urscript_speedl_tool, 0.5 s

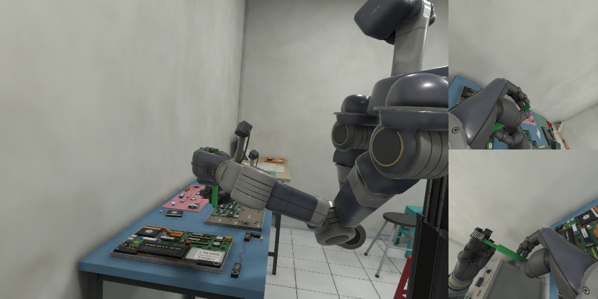R -11 206 788, -18 0 -98, -98 5 18, 9, tips 15 33 124, 23 57 126, 6 58 125, -10 43 56, -22 42 51. L -15 99 762, 17 -7 98, 98 -1 -17, 7, tips 15 -35 124, 23 -57 126, 6 -57 125, -10 -40 59, -21 -39 54. Base. Camera 404, 1 11 99, 100 -7 0

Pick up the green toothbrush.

speedl(in_tool([0.000, 0.000, 0.000, 0.00, 0.00, 0.00]), a=5) # right
rq_move(211) # right
set_thumb([-0.005, -0.038, 0.010]) # right
set_index([0.003, 0.024, 0.005]) # right
set_middle([0.001, 0.020, 0.006]) # right
set_ring([0.000, 0.000, 0.000]) # right
set_little([0.000, 0.000, 0.000]) # right
speedl(in_tool([0.000, 0.000, 0.000, 0.00, 0.00, 0.00]), a=5) # left
rq_move(255) # left
set_thumb([0.000, 0.000, 0.000]) # left
set_index([0.000, 0.000, 0.000]) # left
set_middle([0.000, 0.000, 0.000]) # left
set_ring([-0.002, -0.003, -0.004]) # left
set_little([-0.001, -0.002, -0.002]) # left
set_base([0.000, 0.000, 0.000])
